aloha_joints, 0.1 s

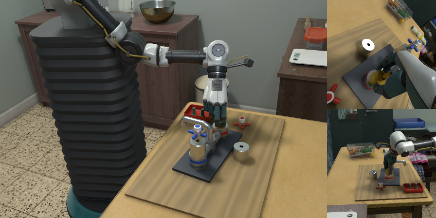R joints 31 -4 57 -39 -90 94, 521 -302 88, 0 2 -100, -3 -100 -2, 30, tips 15 24 124, 25 69 126, 6 69 125, -10 41 57, -22 42 52. Torso joints 410. Base. Camera 512 -1253 682, -16 85 -50, 99 15 -7
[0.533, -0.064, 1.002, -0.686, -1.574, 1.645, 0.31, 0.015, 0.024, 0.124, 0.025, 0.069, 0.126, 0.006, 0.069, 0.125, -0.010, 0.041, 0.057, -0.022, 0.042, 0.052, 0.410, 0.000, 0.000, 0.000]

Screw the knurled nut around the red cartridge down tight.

[0.721, -0.057, 0.690, -0.604, -1.719, 2.062, 0.15, 0.016, 0.039, 0.121, 0.023, 0.059, 0.123, 0.006, 0.062, 0.123, -0.010, 0.041, 0.057, -0.021, 0.041, 0.052, 0.410, 0.000, 0.000, 0.000]
